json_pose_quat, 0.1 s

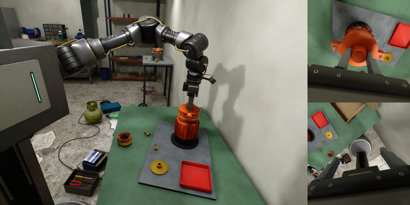R 453 -63 1354, 0 0 -100, 0 -100 0, 110. L 545 511 1003, 0 0 -100, 19 -98 0, 40. Base. Camera 647 -216 1372, -33 83 -45, 92 39 4
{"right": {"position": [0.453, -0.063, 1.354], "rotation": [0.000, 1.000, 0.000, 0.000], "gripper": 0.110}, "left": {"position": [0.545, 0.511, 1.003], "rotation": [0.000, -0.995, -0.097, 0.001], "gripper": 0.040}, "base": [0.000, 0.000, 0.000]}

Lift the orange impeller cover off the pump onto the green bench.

{"right": {"position": [0.452, -0.064, 1.354]}, "left": {"position": [0.544, 0.510, 1.021], "rotation": [0.002, -0.995, -0.097, 0.000], "gripper": 0.030}}
